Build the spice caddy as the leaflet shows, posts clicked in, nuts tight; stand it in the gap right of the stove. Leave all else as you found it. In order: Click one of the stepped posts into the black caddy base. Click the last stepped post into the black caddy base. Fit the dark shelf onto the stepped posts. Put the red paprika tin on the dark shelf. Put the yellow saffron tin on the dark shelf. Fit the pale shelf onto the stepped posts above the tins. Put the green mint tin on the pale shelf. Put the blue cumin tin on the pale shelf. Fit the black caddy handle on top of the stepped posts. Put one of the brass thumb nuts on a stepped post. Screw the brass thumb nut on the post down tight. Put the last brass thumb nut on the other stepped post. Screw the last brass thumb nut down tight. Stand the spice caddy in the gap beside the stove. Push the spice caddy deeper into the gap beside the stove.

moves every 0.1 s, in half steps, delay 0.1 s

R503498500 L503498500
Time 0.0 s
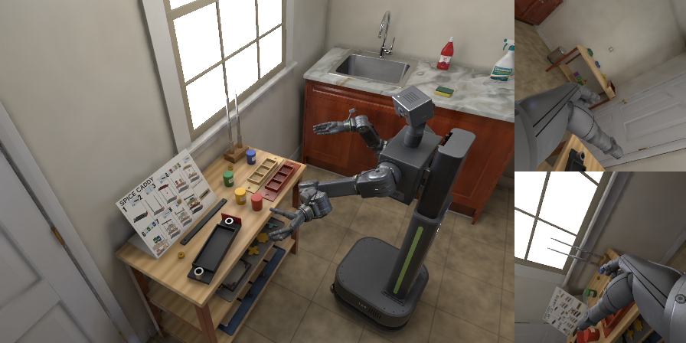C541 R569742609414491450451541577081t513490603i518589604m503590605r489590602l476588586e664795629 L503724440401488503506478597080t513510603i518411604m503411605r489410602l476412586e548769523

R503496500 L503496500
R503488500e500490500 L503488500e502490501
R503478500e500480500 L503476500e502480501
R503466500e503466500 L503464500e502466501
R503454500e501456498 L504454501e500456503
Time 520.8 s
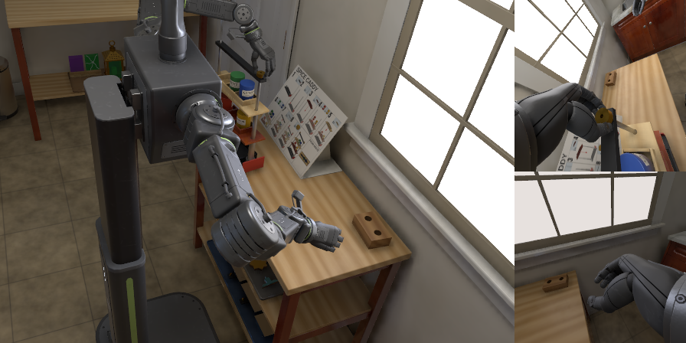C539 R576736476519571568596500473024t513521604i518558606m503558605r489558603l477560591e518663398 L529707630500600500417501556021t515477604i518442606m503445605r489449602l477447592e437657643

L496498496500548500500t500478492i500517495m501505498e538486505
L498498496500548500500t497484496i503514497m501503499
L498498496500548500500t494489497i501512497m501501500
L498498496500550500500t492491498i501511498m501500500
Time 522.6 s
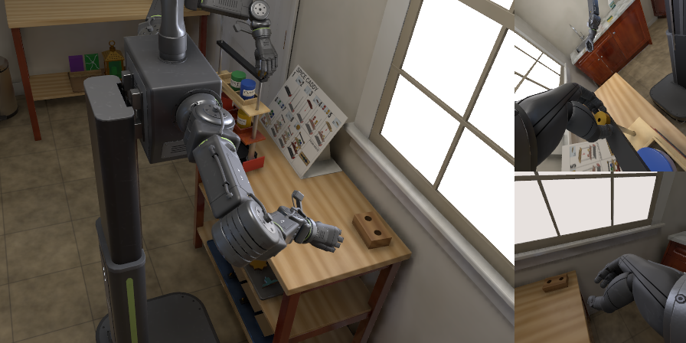C539 R576736476519571568596500473024t513521604i518558606m503558605r489558603l477560591e518663398 L529707629500600499460501591025t514480604i518445605m503441605r489448602l477445592e450654644

Lt498511500i500486500m500490500r500486500l500486500
Li499485500m500493500r500486500l500486500
Lt499506500i499493500l500491499
Lt500501500
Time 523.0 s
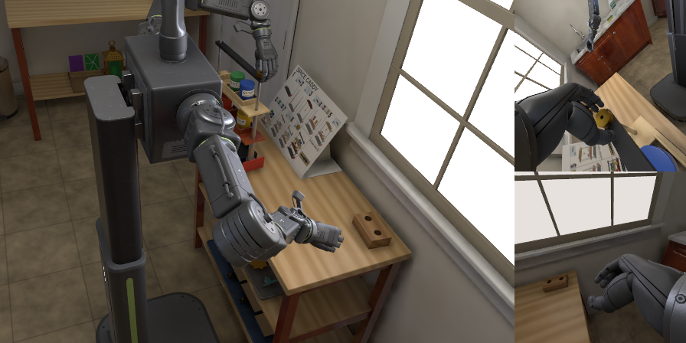C539 R576736476519571568596500473024t513521604i518558606m503558605r489558603l477560591e518663398 L529707630500600499459501591047t513490605i518430605m503432605r489433602l477431592e450654644

Li500502500
hold
hold
L498484500
L498468500e500486498
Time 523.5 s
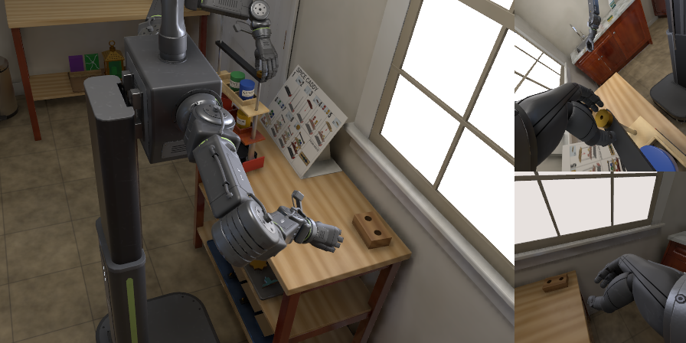C539 R576736476519571568596500473024t513521604i518558606m503558605r489558603l477560591e518663398 L529707629500600499459501591046t513490604i518431605m503431605r489431602l477429591e449654644

L498448498
L496438498
L496440504502490500500
L496452510502482500500
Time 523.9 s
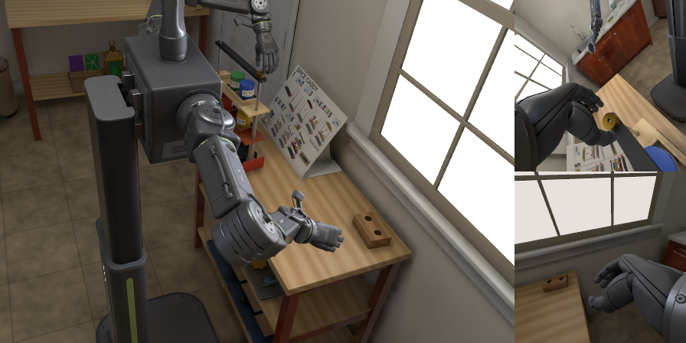C539 R576736476519571568596500473024t513521604i518558606m503558605r489558603l477560591e517663398 L529700630500600499459501591046t513490605i518431605m503431605r489431602l477429591e449652644

L498470510
L498484506500490500500
L498494502
hold
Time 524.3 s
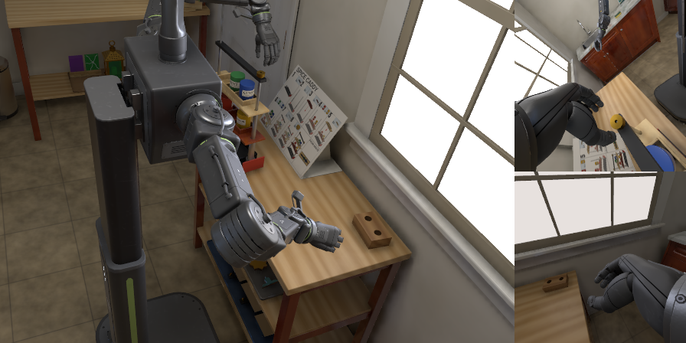C539 R576736476519571568596500473024t513521604i518558606m503558605r489558603l477560591e517663398 L529694631500600500452500588046t513490605i518431605m503431605r489431602l477429591e447651643

hold
hold
B499502498
B496505495
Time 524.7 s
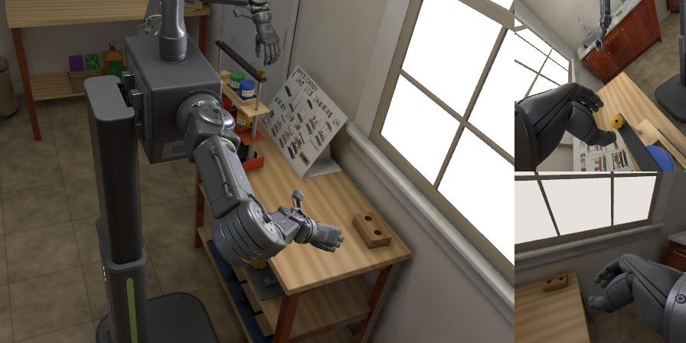C539 R576736476519571568596500473024t513521604i518558606m503558605r489558603l477560591e517663398 L529694631500600500452500587046t513490605i518431605m503431605r489431602l477429591e447651643

B493510492
B491514488
B489518484
B486521481
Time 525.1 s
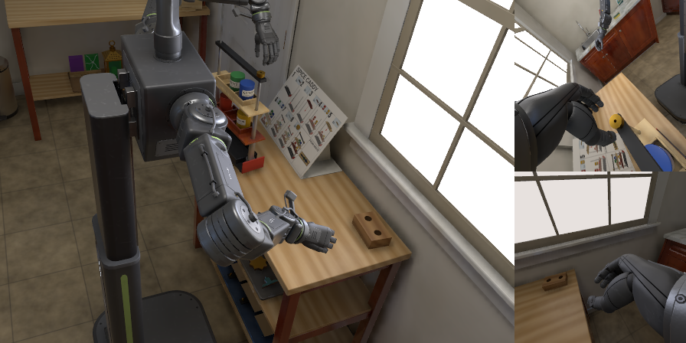C539 R570736475521571567596500470024t513521604i518558606m503558605r489558603l477560591e510663399 L528694631500600500454500589046t513490605i518431605m503431605r489431602l477429591e446651646

B484525478
B481529475
B479532472
B477536469
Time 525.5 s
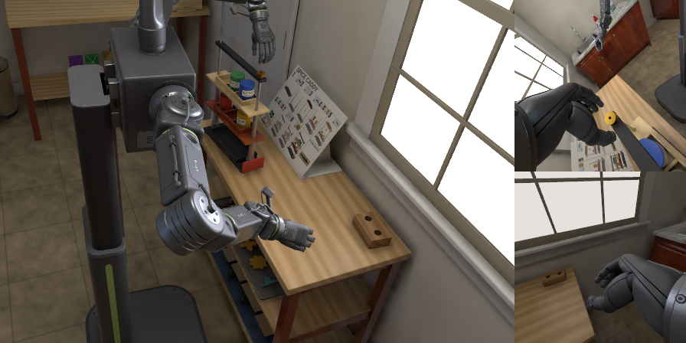C539 R556737475526571566593500464024t513521604i518558606m503558605r489558603l477560591e492663403 L524694634500600500461500592046t513490605i518431605m503431605r489431602l477429591e444651653

B476539466
B474542463
B472545461
B470548458
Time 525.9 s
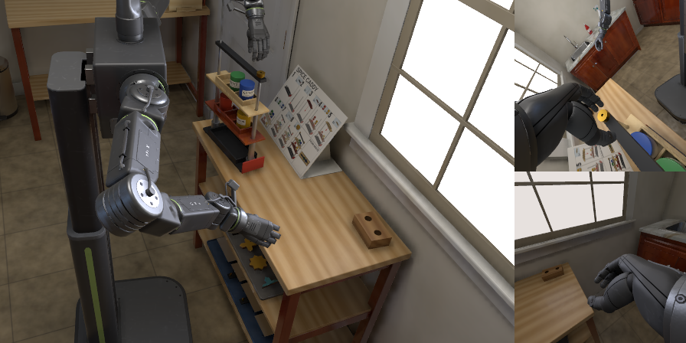C539 R534736476533571563589500454024t513521604i518558606m503558605r489558603l477560591e464663411 L520694638500600500471500596046t513490605i518431605m503431605r489431602l477429591e442651665

B468551456
B467553454
B466555453
B465557451
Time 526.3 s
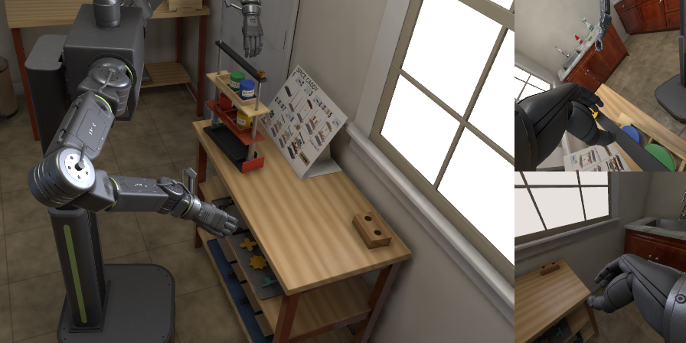C539 R507736481541571558582500442024t513521604i518558606m503558605r489558603l477560591e430663426 L514694643500600500484500599046t513490605i518431605m503431605r489431602l477429591e441651681

B464559449
B463561447
B463562447
B462563446
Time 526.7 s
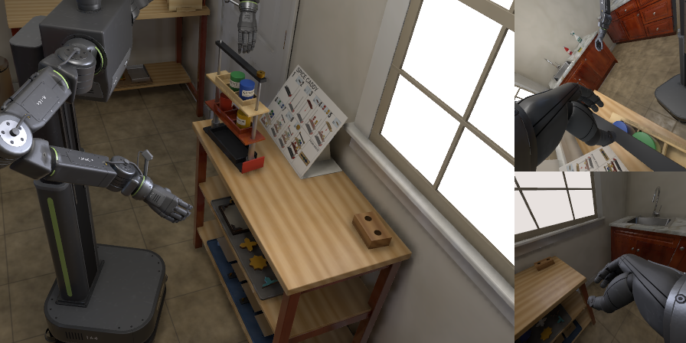C539 R476736492549571550572500430024t513521604i518558606m503558605r489558603l477560591e392663449 L510694651500600500500500600046t513490605i518431605m503431605r489431602l477429591e444651699

B462563446
B461563445
B461564445
B461564445
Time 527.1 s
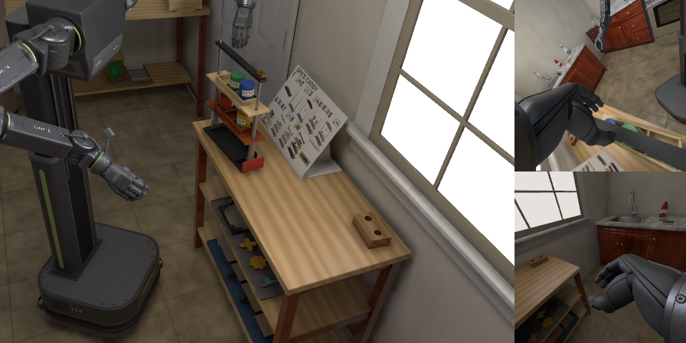C539 R446736508557571541559500419024t513521604i518558606m503558605r489558603l477560591e357663480 L506694660500600500516500599046t513490605i518431605m503431605r489431602l477429591e449651718

B462563446
B462562446
B463562447
B463561448
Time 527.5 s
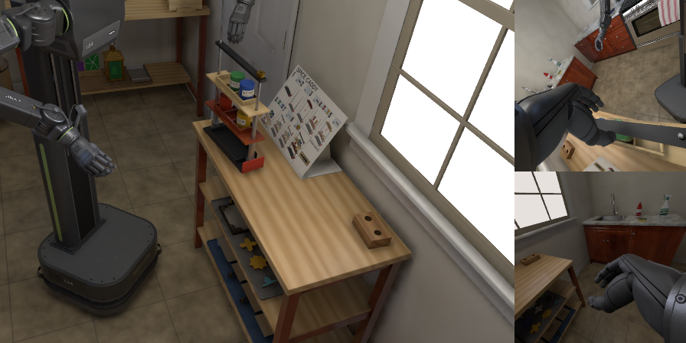C539 R420736530563571531545500411024t513521604i518558606m503558605r489558603l477560591e326663516 L503694669500600500532500595046t513490605i518431605m503431605r489431602l477429591e457651736

B464559449
B465557450
B466556452
B467553454
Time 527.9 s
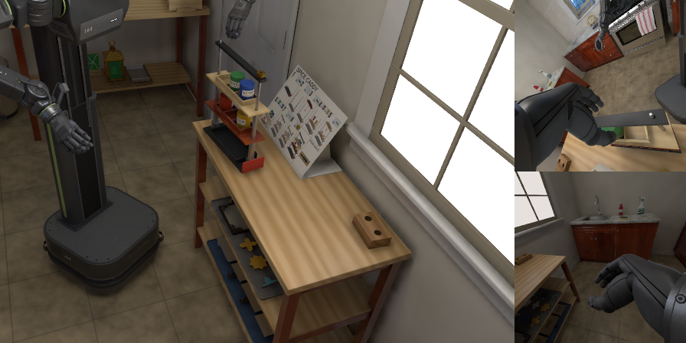C539 R399736553567571521530500405024t513521604i518558606m503558605r489558603l477560591e304663554 L503694678500600500547500588046t513490605i518431605m503431605r489431602l477429591e467651751

B469551456
B470548458
B472546460
B473542463
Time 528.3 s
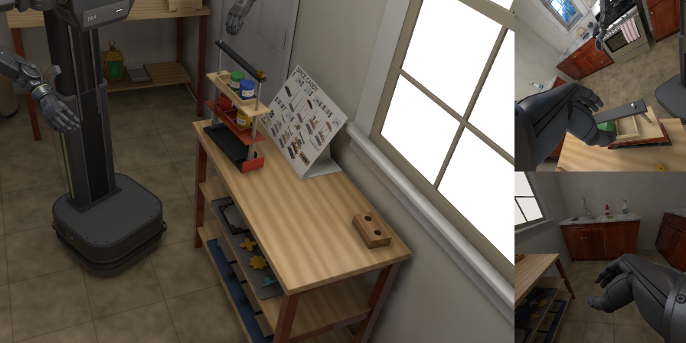C539 R383736575570571512517500402024t513521604i518558606m503558605r489558603l477560591e289663590 L503694685500600500558500581046t513490605i518431605m503431605r489431602l477429591e478651763

B475539466
B477536469
B479533471
B481529474
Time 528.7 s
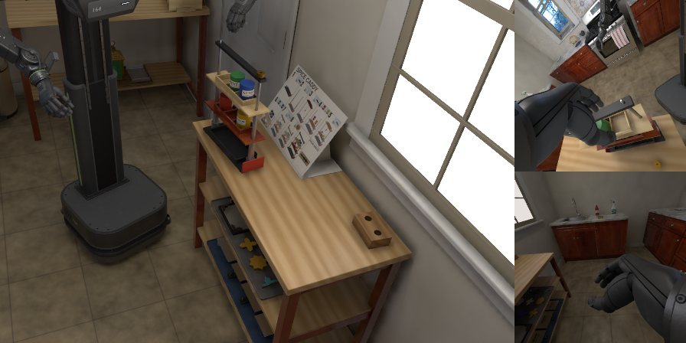C539 R374736594570571505507500400024t513521604i518558606m503558605r489558603l477560591e281663620 L504694691500600500566500575046t513490605i518431605m503431605r489431602l477429591e487651771

B484525478
B486522482
B488518484
B491514487
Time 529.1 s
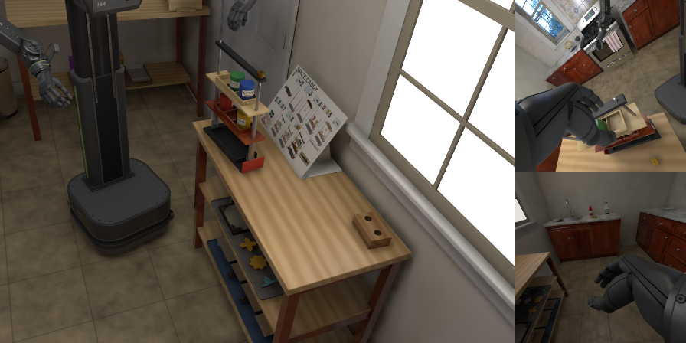C539 R369736607571571500500500400024t513521604i518558606m503558605r489558603l477560591e278663642 L505694695500600500571500570046t513490605i518431605m503431605r489431602l477429591e495651777

B494510491
B496506495
hold
hold
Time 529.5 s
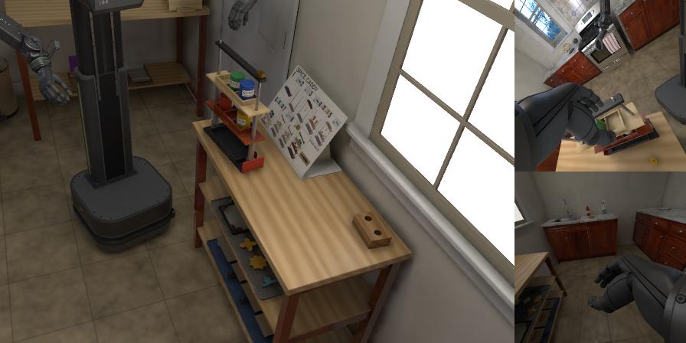C539 R367736611570571499498500400024t513521604i518558606m503558605r489558603l477560591e277663647 L506694696500600500572500569046t513490605i518431605m503431605r489431602l477429591e497651778

L498500500500498500500
L510512504502490498500
L524528508504480498500
L536552508506472496500
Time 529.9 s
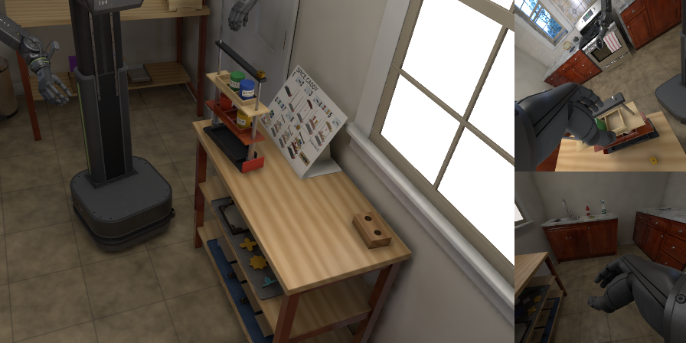C539 R367736610571571499498500400024t513521604i518558606m503558605r489558603l477560591e277663647 L507695695500600501570499571046t513490605i518431605m503431605r489431602l477429591e497651778

L544576509508466496500
L546600505510464496500
L548620505512462496500
L544632505512460496500e508520478
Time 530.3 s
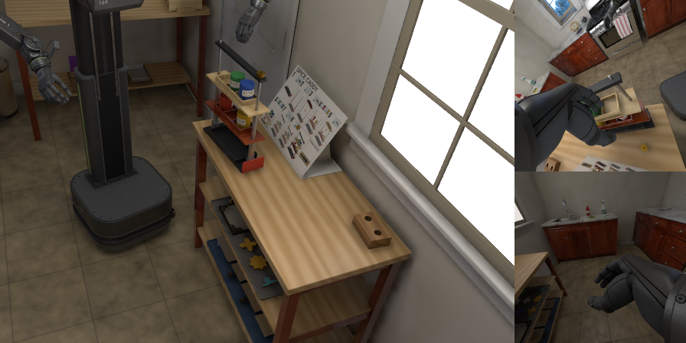C539 R367736610571571499498500400024t513521604i518558606m503558605r489558603l477560591e277663647 L514708696501600506556494583046t513490605i518431605m503431605r489431602l477429591e497654778

L542638507510460496500e508526478
L536640508508460496500e508534478
L532642508504458496500
L528644508502458494500
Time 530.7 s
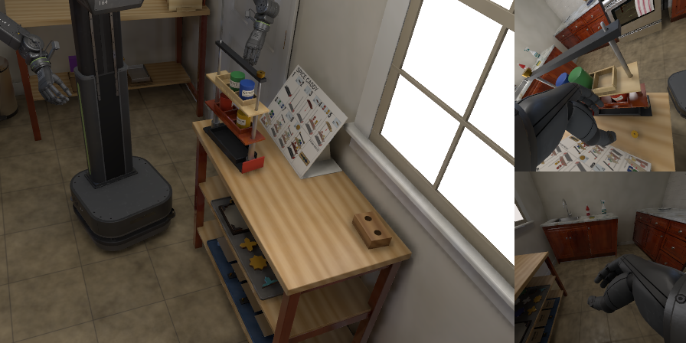C539 R367736610571571499498500400024t513521604i518558606m503558605r489558603l477560591e277663648 L521731697500599512535488593046t513490605i518431605m503431605r489431602l477429591e499658774

L524644504500456494500
L518644502496456494500
L514646498492454494500e503554458
L508646494490452494500
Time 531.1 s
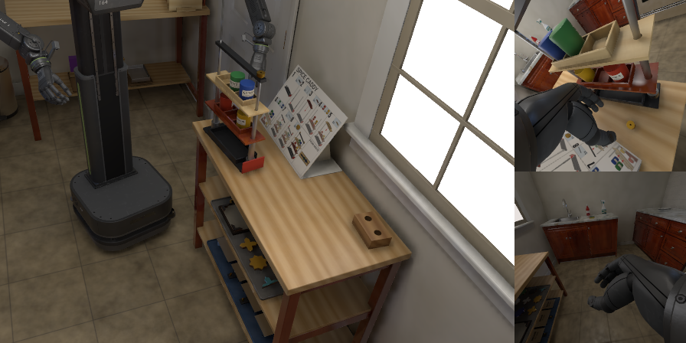C539 R367736610571571499498500400024t513521604i518558606m503558605r489558603l477560591e277663648 L525755698499599512511488599046t513490605i518431605m503431605r489431602l477429591e500666769

L506644490488452494500
L502640486486456494500
L498632482486460496500
L494614484488472496500
